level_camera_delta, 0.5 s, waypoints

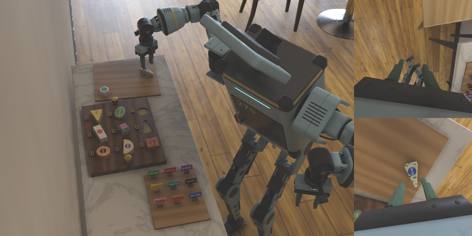R -135 1356 1861, 0 100 0, 68 0 74, 44. L 450 1259 940, 0 100 0, -99 0 16, 48. Base. Camera 1441, 1 68 73, 100 -1 0

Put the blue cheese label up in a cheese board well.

R500552503501500500500 L500500500 B500500500
